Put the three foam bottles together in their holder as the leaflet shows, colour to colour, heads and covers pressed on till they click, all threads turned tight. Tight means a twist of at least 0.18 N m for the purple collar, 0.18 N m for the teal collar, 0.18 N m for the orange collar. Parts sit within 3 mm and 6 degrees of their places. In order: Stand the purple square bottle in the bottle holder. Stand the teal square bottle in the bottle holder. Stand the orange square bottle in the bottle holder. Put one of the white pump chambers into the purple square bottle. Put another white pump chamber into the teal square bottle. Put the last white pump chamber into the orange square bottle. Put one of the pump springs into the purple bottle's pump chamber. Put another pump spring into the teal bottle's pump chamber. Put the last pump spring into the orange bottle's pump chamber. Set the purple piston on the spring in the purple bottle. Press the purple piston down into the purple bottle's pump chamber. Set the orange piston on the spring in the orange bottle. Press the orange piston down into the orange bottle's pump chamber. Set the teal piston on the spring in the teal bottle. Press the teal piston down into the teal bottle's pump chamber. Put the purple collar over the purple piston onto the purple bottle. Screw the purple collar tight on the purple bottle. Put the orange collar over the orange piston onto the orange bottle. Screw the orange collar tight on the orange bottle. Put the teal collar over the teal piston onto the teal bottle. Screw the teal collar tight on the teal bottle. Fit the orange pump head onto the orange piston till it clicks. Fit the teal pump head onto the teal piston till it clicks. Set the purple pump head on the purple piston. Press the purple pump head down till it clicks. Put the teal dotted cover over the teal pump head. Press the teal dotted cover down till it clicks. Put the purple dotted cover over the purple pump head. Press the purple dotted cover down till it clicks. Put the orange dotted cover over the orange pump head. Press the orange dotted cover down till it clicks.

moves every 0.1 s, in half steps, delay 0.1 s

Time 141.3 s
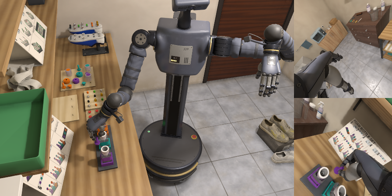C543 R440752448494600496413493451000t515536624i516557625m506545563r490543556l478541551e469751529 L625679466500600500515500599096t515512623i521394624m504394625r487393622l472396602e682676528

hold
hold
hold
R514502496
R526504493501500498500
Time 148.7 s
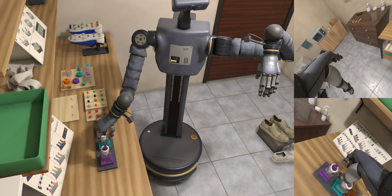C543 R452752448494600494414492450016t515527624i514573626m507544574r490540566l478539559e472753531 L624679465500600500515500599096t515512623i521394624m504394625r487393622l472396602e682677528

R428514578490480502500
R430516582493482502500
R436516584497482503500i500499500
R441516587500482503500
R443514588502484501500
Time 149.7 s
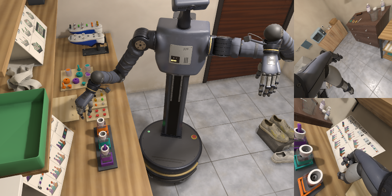C543 R416759496494599486437486424013t515527624i515567626m507544574r490540566l478539559e455758585 L624678466500600500515500599096t515512623i521394624m504394625r487393622l472396602e682677528

R446512590506488502500
R446514590507488501500
R446512590506488499500
R448512592506490499500
R448512592506492499500
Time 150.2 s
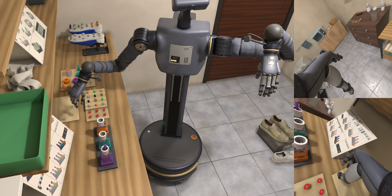C543 R402762521494599491447489416013t515527624i515567626m507544574r490540566l478539559e455752606 L624678466500600500515500599096t515512623i521394624m504394625r487393622l472396602e682677528

R446510590504492501500
R446510590504492501500
R445512589504494501500
R443510588503494500500
R443510591503494500500
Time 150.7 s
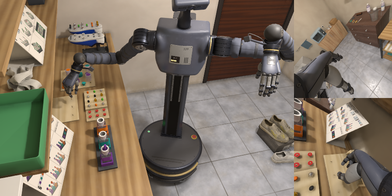C543 R387765546494600494453492412013t515527624i515567626m507544574r490540566l478539559e457746618 L624679466500600500515500599096t515512623i521394624m504394625r487393622l472396602e682677528

R443510591503496500500
R443510588501496498500
R441510587
R441512587501498498500
R441514587501498498500
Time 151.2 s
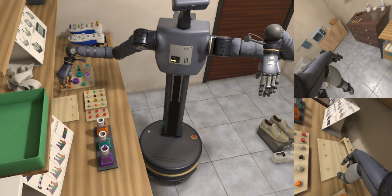C543 R372768571496600495457494410013t515527624i515567626m507544574r490540566l478539559e453739622 L624679466500600500515500599096t515512623i521394624m504394625r487393622l472396602e682677528

R444518583
R449520577500498500500
R463522558
R478522533501500498500
R490514515
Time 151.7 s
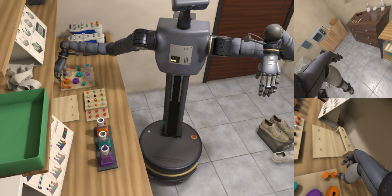C543 R358773592497600494459494409013t515527624i515567626m507544574r490540566l478539559e444732621 L624678466500600500515500599096t515512623i521394624m504394625r487393622l472396602e682677528

hold
hold
R500514497
R499526494
R498532496
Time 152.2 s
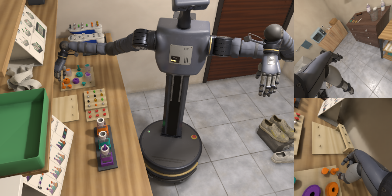C543 R357776594498600495459495409013t515527624i515567626m507544574r490540566l478539559e442731620 L624679466500600500515500599096t515512623i521394624m504394625r487393622l472396602e682677528

R498534499
R500530500
R501522498
R501512498
hold
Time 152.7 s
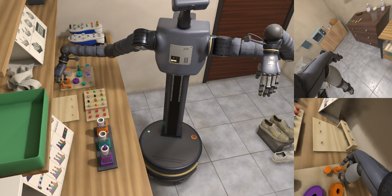C543 R356784593498600495458495409013t515527624i515567626m507544574r490540566l478539559e442734617 L624678466500600500515500599096t515512623i521394624m504394625r487393622l472396602e682677528

hold
hold
Rt500504500i500495500
hold
Rt500504500i500494500
Rt500504500i500494500
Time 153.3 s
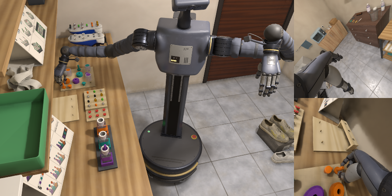C543 R356784593498600495458495409008t515530624i515563626m507544574r490540566l478539559e442734617 L624679466500600500515500599096t515512623i521394624m504394625r487393622l472396602e682677528

Ri501494500
Rt500504500i501494500
Rt500504500i501494500
Rt500503499i500496498
Rt501508497i502491496m500500498r500500498l500500498
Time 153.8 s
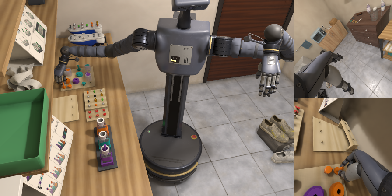C543 R356784593498600495458495409002t515533625i516557627m507544574r490540566l478539559e442734617 L624679466500600500515500599096t515512623i521394624m504394625r487393622l472396602e682677528

Rt501513495i502486494m500500497r500500497l501500497
R500492500t501514495m500500497
R500476500t502514496m500500497r500500497l501501497
R504454498m500500497r500500497
R510434490t502513496m500500497l500500498
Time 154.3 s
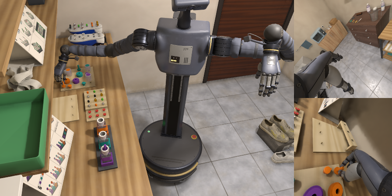C543 R356781593498600495458495409001t515534624i516556625m507544570r490540562l479540556e442733618 L624679466500600500515500599096t515512623i521394624m504394625r487393622l472396602e682677528

R523424478500500503500m500500497r500500497l500500498
R539424459502500504500
R554436444m500500497r500501497l500501498
R564452431500498503500
R570468425502496504500
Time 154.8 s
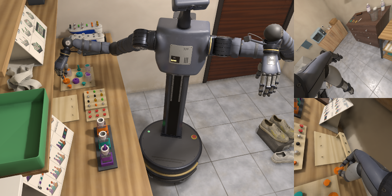C543 R366762583495600496459495409001t515534624i516556625m507544566r491540558l479541553e449733624 L624679466500600500515500599096t515512623i521394624m504394625r487393622l472396602e682677528

R571478421502496504500m500501497r499501498l500501498
R569484420500494503500
R568488418500492503500
R566492417500492503500r500502499
R563492414500490503500
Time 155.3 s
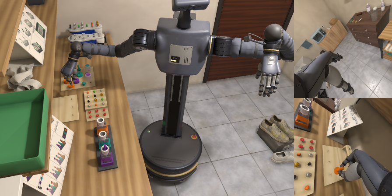C543 R385757561491600498464495407001t515534624i516556625m507545563r490541556l478542551e456739625 L624679466500600500515500599096t515512623i521394624m504394625r487393622l472396602e682677528

R561490413499486502500
R559490413497484500500
R557490412497484500500
R554490410497482500500
R552488408497480500500
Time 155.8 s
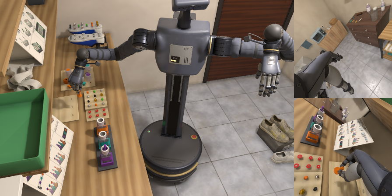C543 R401754536490599496477493403001t515534624i516556625m507545562r490543556l478542551e453741620 L624679466500600500515500599096t515512623i521394624m504394625r487393622l472396602e682677528

R552488408498482499500
R553490411497484497500
R554490410498484496500
R555492411499486494500
R557492412499490494500
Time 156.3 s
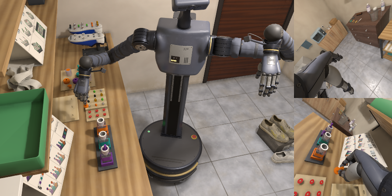C543 R416751511493600493493493401001t515534624i516556625m507545562r490543556l478542551e441740608 L624678466500600500515500599096t515512623i521394624m504394625r487393622l472396602e682677528

R557496415501492493500
R556500419501494493500
R546508434501496493500
R533514454
R518514476500500497500
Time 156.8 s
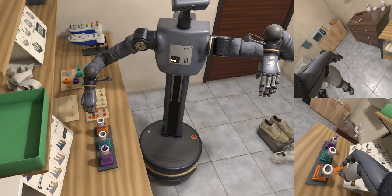C543 R430752490499600495498495400001t515534624i516556625m507545562r490543556l478542551e430735591 L624679466500600500515500599096t515512623i521394624m504394625r487393622l472396602e682677528

hold
R500502500
hold
hold
R514502509
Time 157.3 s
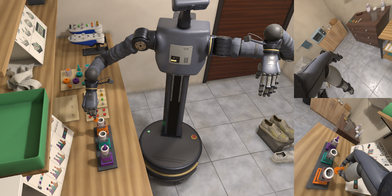C543 R432753488500600495498495400001t515534624i516556625m507545562r490543556l478542551e429735589 L624678466500600500515500599096t515512623i521394624m504394625r487393622l472396602e682677528

R526506519
R525508520
R519510515
R511516506
R503518500
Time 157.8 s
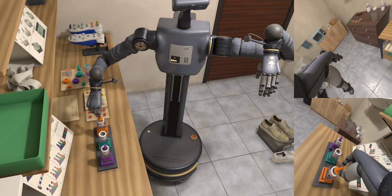C543 R437756492499600494498494400001t515534624i516556625m507545562r490543556l478542551e432737592 L624678466500600500515500599096t515512623i521394624m504394625r487393622l472396602e682677528

R500512500t503513496
hold
hold
hold
R499508502
R499514502
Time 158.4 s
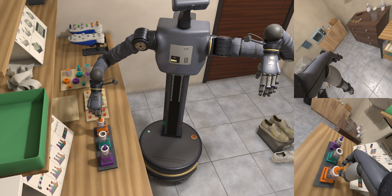C543 R437757492499600494498494400001t515534624i516556625m507545562r490543556l478542551e433738593 L624679466500600500515500599096t515512623i521394624m504394625r487393622l472396602e682677528

R499518502
R499518502
R499516502
hold
R500504500
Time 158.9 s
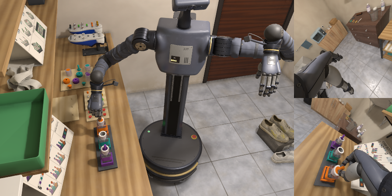C543 R437760492499600494498494400001t516534624i516556625m507545562r490543556l478542551e434739594 L624679466500600500515500599096t515512623i521394624m504394625r487393622l472396602e682677528

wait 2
Rt501510497i502490497
Rt500503499i500497499
Rt500499500i500501500
Rt500498500i500502500
Rt500497500i499503500
Rt500496500i499504500
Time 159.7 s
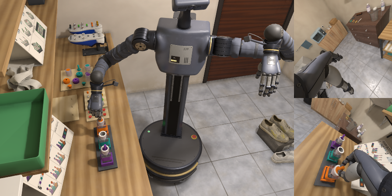C543 R437761492500600495498495400004t516533624i516558626m507545562r490543556l478542551e434739594 L624679466500600500515500599096t515512623i521394624m504394625r487393622l472396602e682677528

Rt500493500i499509500m500499505r500498504l500498504
Rt499496500m500499504l500499503
Ri500505500m500499508r500498507l501498506
Rm499500504l500499503
Rm499501504r500500504
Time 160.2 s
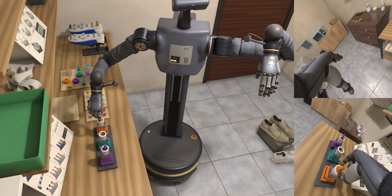C543 R437761492500600495498495400014t515527624i515567626m507544567r490541560l478540554e434739594 L624679466500600500515500599096t515512623i521394624m504394625r487393622l472396602e682677528

Rm500500502r500500502l500500502
R500496500m500500502r500500502
R500482500m500500502r500500502
R500466500m500500502l501500502
R499464504
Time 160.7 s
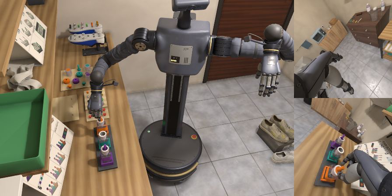C543 R437759492500600495498495400014t515527624i515567626m506544572r490541565l478539558e433739594 L624679466500600500515500599096t515512623i521394624m504394625r487393622l472396602e682677528

R501474511
R501486521m500500501
R500494528
R501508521
R500518510
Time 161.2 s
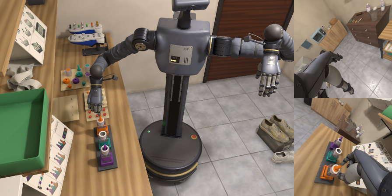C543 R437753496499600495498495400014t515527624i515567626m506544574r490541566l479539559e433737596 L624679466500600500515500599096t515512623i521394624m504394625r487393622l472396602e682677528

R499522504
R499528504
R498532506
R498532506i499500500
R496530505i499501500
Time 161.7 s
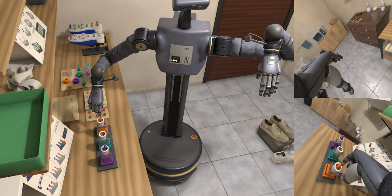C543 R438756498499600493498493400013t515527624i515566625m506544574r490541566l479539559e436739599 L625679466500600500515500599096t515512623i521394624m504394625r487393622l472396602e682676528

hold
hold
hold
R496510499
R495494496i500502501
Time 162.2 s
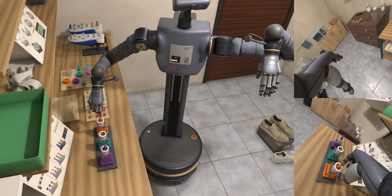C543 R438757498499600492498492400013t515527624i515566625m506544574r490541566l479539559e437740600 L625679466500600500515500599096t515512623i521394624m504394625r487393622l472396602e682677528

R493480499504502498500i500501501
R488468508503504497500
R472474534504512495500
R454488558505518494500i500499500
R444504573505522491500
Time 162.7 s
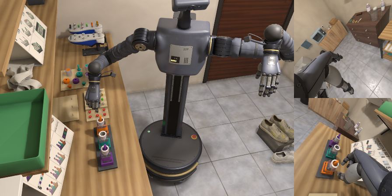C543 R433752503502600495492496400014t515527624i515568626m506544574r490541566l479539559e435738600 L624679466500600500515500599096t515512623i521394624m504394625r487393622l472396602e682677528

R440512582505522491500
R443516588504522495500
R450516591503520500500
R456516594502518501500
R458518595503518503500
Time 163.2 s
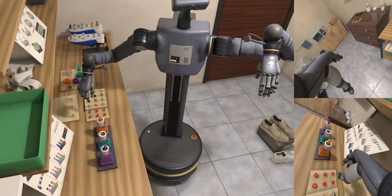C543 R419755524507600497473499404014t515527624i515567626m506544574r490541566l479539559e448741615 L624678466500600500515500599096t515512623i521394624m504394625r487393622l472396602e682677528

R462520596502516504500
R465518596501514506500
R467516597502514507500
R468516598502514507500
R468518598502514507500
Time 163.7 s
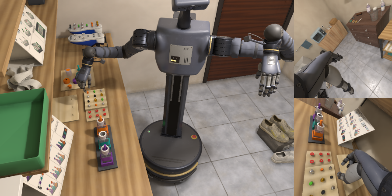C543 R408760554501600497458498409014t515527624i515567626m506544574r490541566l479539559e466742628 L624678466500600500515500599096t515512623i521394624m504394625r487393622l472396602e682677528

R468518598502514507500
R468516598502514507500
R468516598502514507500
R469514597502514507500
R468514598501514506500e526496509
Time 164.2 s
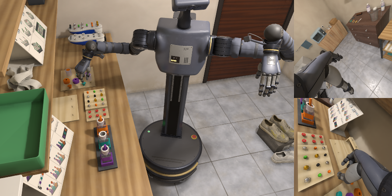C543 R399764581495600499446496416014t515527624i515567626m506544574r490541566l479539559e480739635 L624679466500600500515500599096t515512623i521394624m504394625r487393622l472396602e682677528

R465512598501514506500e516496506
R464512597500514503500
R462512596502514501500
R459510596502516501500e487502497
R458510595500518500500e477510487
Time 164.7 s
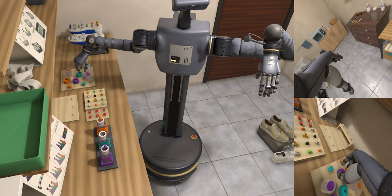C543 R390767608492600500436494424014t515527624i515567626m506544574r490541566l479539559e484737638 L624679466500600500515500599096t515512623i521394624m504394625r487393622l472396602e682677528

R458512595498518499500e471500494
R455510595498516499500
R455510595497518497500
R456512588497518497500
R459518581498516496500
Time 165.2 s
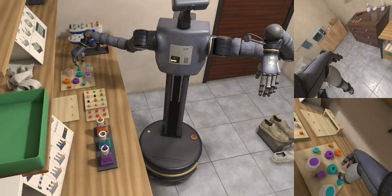C543 R378770635494600498424494436014t515527624i515567626m506544574r490541566l479539559e475735638 L624678466500600500515500599096t515512623i521394624m504394625r487393622l472396602e682677528

R469520560498512496500
R481518536498508499500
R492510516
hold
R500500500
